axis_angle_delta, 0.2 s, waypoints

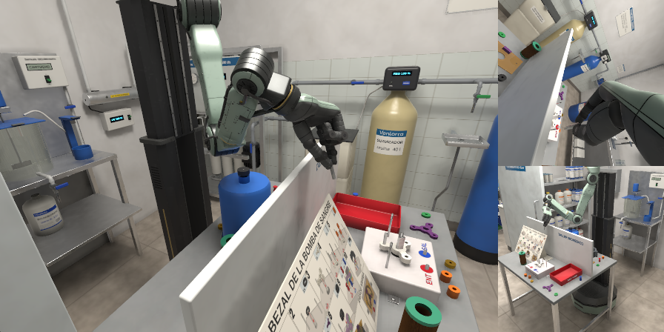R 537 -165 364, 47 -5 -88, 35 93 13, 0, tips 20 44 148, 22 66 150, 8 54 76, -14 52 67. Base. Camera 633 -714 576, -46 80 -38, 88 48 -5

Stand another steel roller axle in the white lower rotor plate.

position: 4.1 1.0 -3.0; rotation: 0.01 0.91 0.42 7.2; thumb: 0.2 1.1 -0.3; index: 0.2 -1.1 -0.4; middle: 0.0 -0.1 0.1; ring: 0.0 0.0 0.0
base: 0.0 0.0 0.0
